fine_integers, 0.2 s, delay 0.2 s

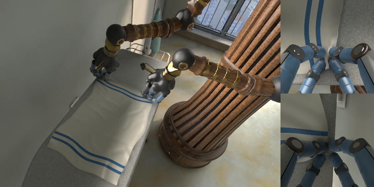R 729 -291 901, 25 -24 -94, -2 -97 24, 15, tips 0 -17 178, 18 0 179, 0 18 179, -19 1 179. L 541 -74 900, 25 -24 -94, -2 -97 24, 16, tips 0 18 179, 18 0 179, 0 -17 177, -17 2 178. Camera 837 331 1515, -32 -54 -78, -91 41 10
72857,-29128,90132,28747,101,3648,1494,0,-1671,17808,1785,3,17927,-1,1784,17927,-1866,95,17856,54104,-7438,89956,28748,187,3615,1616,0,1838,17859,1785,0,17896,2,-1739,17700,-1651,177,17766

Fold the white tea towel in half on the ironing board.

72865,-28499,90017,28742,119,3619,0,0,-1019,17878,885,3,17886,0,884,17887,-1169,-24,17909,54115,-6846,89846,28766,182,3619,650,0,1070,17877,881,0,17927,35,-1388,17920,-1105,-4,17888
